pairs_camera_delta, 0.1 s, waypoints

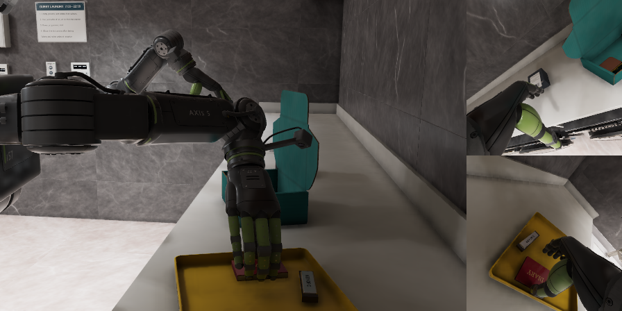R 42 155 699, -1 98 18, 16 18 -97, 74, tips 15 3 125, 21 91 125, 4 93 125, -13 92 121, -27 91 109. L -71 -107 1285, -1 98 19, -100 1 -8, 96, tips 15 12 123, 21 -106 124, 4 -106 125, -13 -107 122, -28 -104 102. Base. Camera 319, 1 -98 -19

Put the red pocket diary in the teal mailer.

R: position x=+0 y=+9 z=+1 rotation rx=+0.6 ry=+0.4 rz=+0.1 grip=+2 thumb thumb_x=+0 thumb_y=-1 thumb_z=+0 index index_x=+0 index_y=+1 index_z=+0 middle middle_x=+0 middle_y=+0 middle_z=+0 ring ring_x=+0 ring_y=+0 ring_z=+0 little little_x=-1 little_y=+3 little_z=-1 | L: position x=+0 y=+0 z=+0 rotation rx=+0.0 ry=+0.0 rz=-0.1 | base forward=+0 left=+0 turn_left=+0.0
